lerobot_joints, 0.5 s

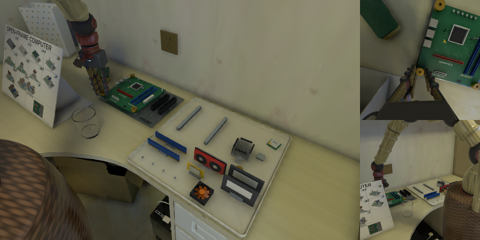R joints -12 40 34 72 1 33 13, 654 139 830, -1 0 -100, -2 -100 0, 23. Torso joints 313. Base. Camera -2 -407 1379, 70 21 -68, 29 -96 0
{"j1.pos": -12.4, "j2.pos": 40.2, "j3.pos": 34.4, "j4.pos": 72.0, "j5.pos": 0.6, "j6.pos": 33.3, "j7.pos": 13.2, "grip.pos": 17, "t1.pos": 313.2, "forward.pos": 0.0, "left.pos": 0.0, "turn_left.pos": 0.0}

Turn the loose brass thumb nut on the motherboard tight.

{"j1.pos": -12.5, "j2.pos": 40.4, "j3.pos": 34.2, "j4.pos": 71.8, "j5.pos": 0.0, "j6.pos": 33.9, "j7.pos": 25.1, "grip.pos": 29, "t1.pos": 313.2, "forward.pos": 0.0, "left.pos": 0.0, "turn_left.pos": 0.0}
